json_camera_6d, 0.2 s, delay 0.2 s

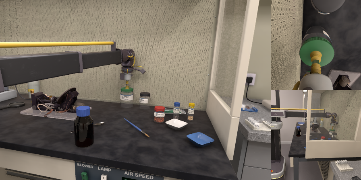R -49 -9 1050, -2 97 23, 17 23 -96, 0. Camera 337, 3 -97 -22
{"arm": {"position": [-0.049, -0.009, 1.050], "rotation": [0.985, -0.015, 0.172, 0.171, 0.226, -0.959], "gripper": 0.000}}

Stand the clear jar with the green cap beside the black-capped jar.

{"arm": {"position": [-0.049, -0.007, 1.050], "rotation": [0.985, -0.015, 0.172, 0.171, 0.226, -0.959], "gripper": 0.040}}
